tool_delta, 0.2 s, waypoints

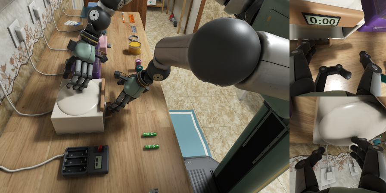R -227 433 531, -41 79 -45, 63 -12 -77, 70, tips 0 -45 145, 23 43 147, 0 43 147, -23 43 147. L -65 525 560, -61 76 22, 5 -23 97, 118, tips 0 70 145, 23 -65 146, 0 -66 146, -23 22 97. Camera 561, 6 68 73, 100 -9 0

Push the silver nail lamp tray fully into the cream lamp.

R505499505501501499501t500500500i500498501r500500500 L503499502500500501498t500501500i500500500m500503502r500500500
